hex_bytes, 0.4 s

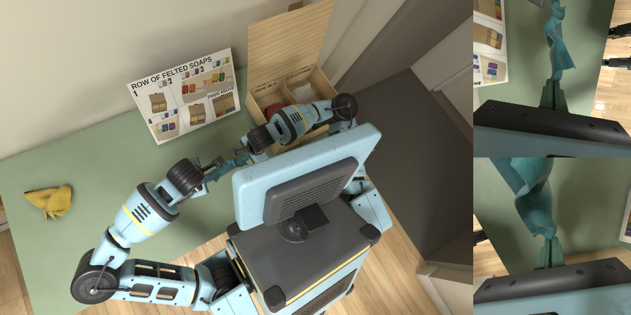R 143 912 298, -3 100 6, -52 -6 85, 2. L -39 784 176, 12 97 22, 32 17 -93, 2. Base. Camera 1868, 10 95 30, 99 -10 0

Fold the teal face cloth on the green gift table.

85F7EF6967CE803854F769B76E452D8F290A88DF7D800800800
